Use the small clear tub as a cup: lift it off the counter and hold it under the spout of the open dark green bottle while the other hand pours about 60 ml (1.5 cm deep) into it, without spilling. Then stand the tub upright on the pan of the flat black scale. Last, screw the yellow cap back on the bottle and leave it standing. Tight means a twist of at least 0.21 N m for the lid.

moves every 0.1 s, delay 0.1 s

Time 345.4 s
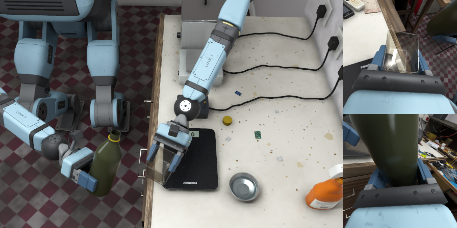C553 R455712350580502441452442434069e337701434 L492713366450547427417500557060e555644480

R513495502482508514500 L496500536500525500500
R512493506482504517500 L498500532500521500500
R510493508483502516500 L498500524501516500500
R508494508486500514500 L499500515501511500500
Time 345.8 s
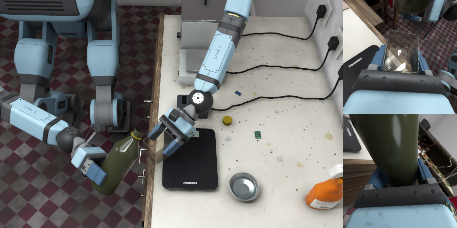C553 R460710351574501433460420455069e339692429 L490713380430547446439501579060e557643486

R506495506490500511500 L499500508500506500500
R504497503494500507500
R502498502497500503500
R501499501499500501500
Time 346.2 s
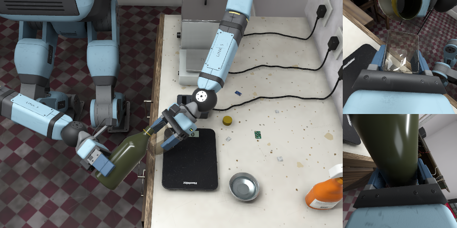C553 R463708354573502432474408470069e340686426 L490713384425547453447500585060e557643487

hold
L501500500
hold
hold
